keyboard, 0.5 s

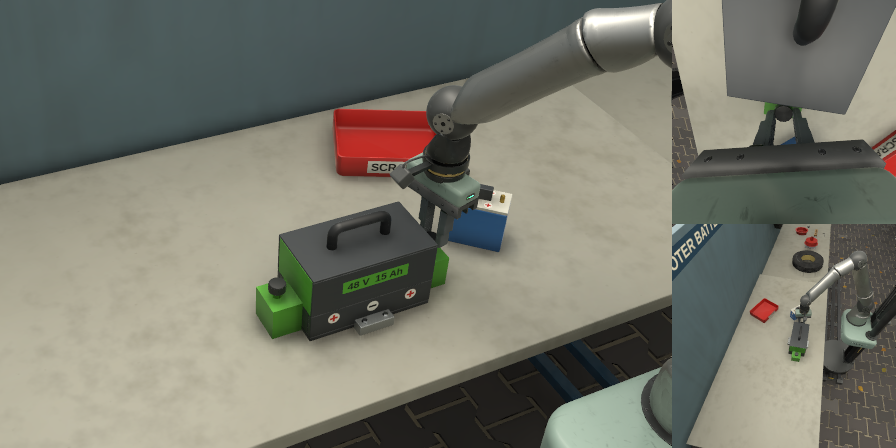R 216 992 1221, 0 100 0, -67 0 74, 24. Camera 1918, 4 63 78, 100 -6 0

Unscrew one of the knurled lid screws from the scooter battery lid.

> a2 w1 q26 z15
